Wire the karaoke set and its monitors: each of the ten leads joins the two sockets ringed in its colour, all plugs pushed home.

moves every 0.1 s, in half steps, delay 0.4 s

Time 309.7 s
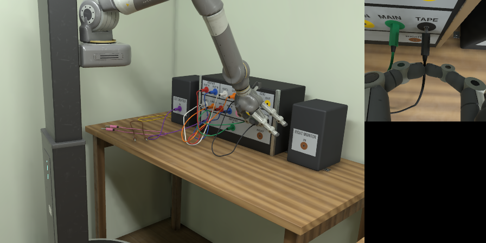C515 R579616657541584536566500425000t500487659i530624657m500509662r470625657e501479602

R517496517i500492505r500492506
Ri500492505r500492505
Ri500492505r500492505
R517496517i500492505r500492505
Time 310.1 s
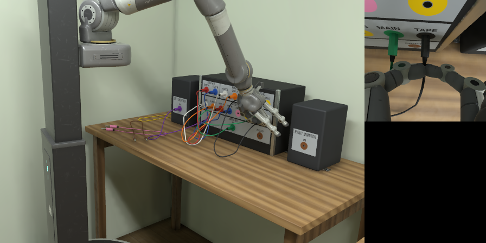C515 R582617660541584536566500425000t500489656i530616663m500508659r470617663e503479606

Ri500492504r500492505
Ri500492504r500493504
R517496517i500493504r500496502
hold
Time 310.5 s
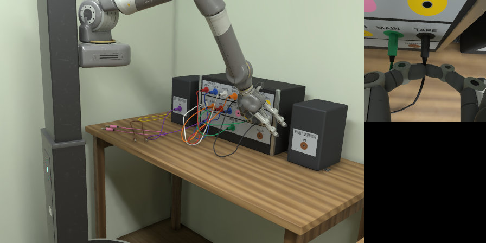C515 R582617660541584536566500425000t500489656i530607670m500508660r470607670e503479606

Rr500499500
Rr500498500
R513498512t500516490i500502499m500473480r500501499
R504500505t500505495i500514492m500488490r500513493
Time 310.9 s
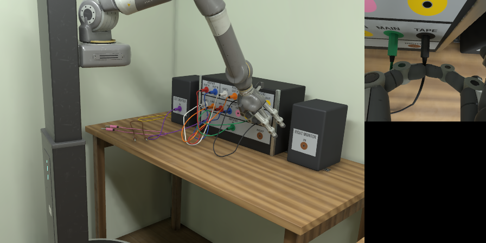C515 R582617660541584536566500425000t500489656i530596675m500508659r470599675e503479606

R500500500500500500500t500492501i500522487m500507499r500520488
R497500499t500488501i500518489m500514500
R489492493t500487502i500516489m500515502r500515489
R473478478498502501500t500491501i500511491m500510502r500511491
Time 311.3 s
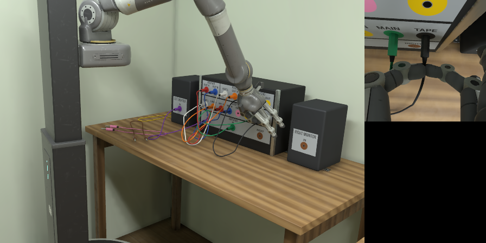C515 R582617660541584536566500425000t500489656i530595676m500508660r470597675e503479605

R452462463499508503500t500497501m500503501r500507494
R431454458497514503500
R419454462494522507500
R416458476493530509500
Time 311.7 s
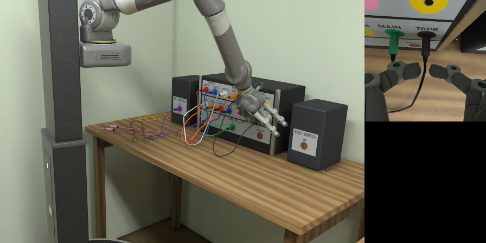C515 R580615658541584536566500425020t500478658i530620661m500521660r470621660e501476602

R420466487493534511500
R427474493493534511500
R434482499493534511500e485450546
R436486505493536511500e490458548
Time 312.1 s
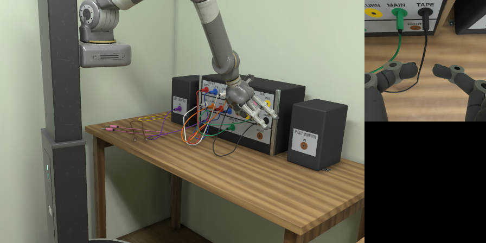C515 R564605649543586527555499416023t500476658i530625657m500522660r470623659e491460600

R439490508495536510500e493462556
R440492512495536510500e496468557
R441494514497536510500e498472556
R442496517497536510500e501478555
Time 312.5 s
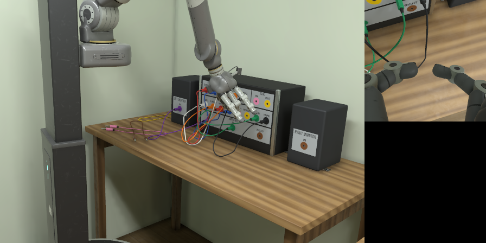C515 R550600648542590514534499406023t500476658i530625657m500522660r470623659e487451606

R441498520497536510500
R442500522498536507500
R441502524498536507500
R440504527498534507500
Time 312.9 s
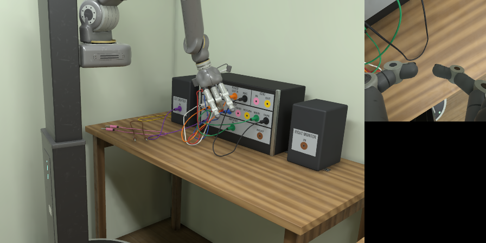C515 R536598649538593500507498400023t500476658i530625657m500522660r470623659e485444616

R440506529498536505500
R439508531497536503500
R441512535499536503500e519514544
R440516540499536503500e521520545
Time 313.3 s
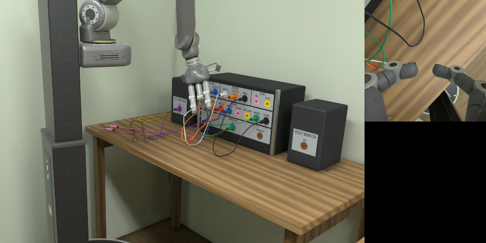C515 R521598654530595489475496403023t500476658i530625657m500522660r470623659e486441629

R441518541498536501500e524524557
R443520547496536501500e525528566
R443526553496536500500e526536576
R445534559495536498500e526544586
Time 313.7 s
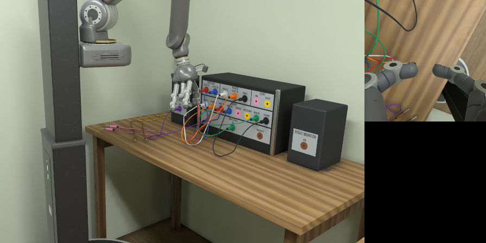C515 R509600660524595481452495412023t500476658i530625657m500522660r470623659e489442636

R449540564493534498500e524554593
R455546573491534499500e520564599
R459552579489534498500e514572606
R465558584488530496500e507580604
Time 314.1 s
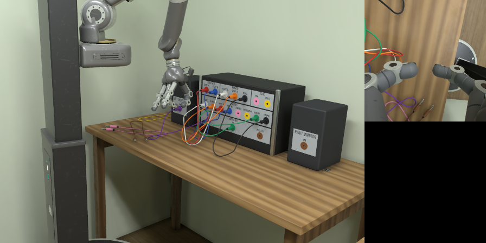C515 R496605671518595473430493429023t500476658i530625657m500522660r470623659e494449651

R470560584489528498500e500584596
R469560582489528498500e493584588
R464558582489526500500e490586576
R455554579492528501500
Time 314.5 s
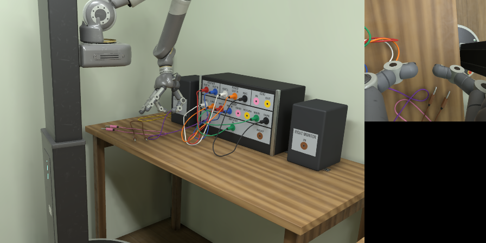C515 R486615686511592462413490452023t500476658i530625657m500522660r470623659e498463673

R441546571494530502500
R427534562499532503500
R427520549501530502500
R439510531503522503500e492516514
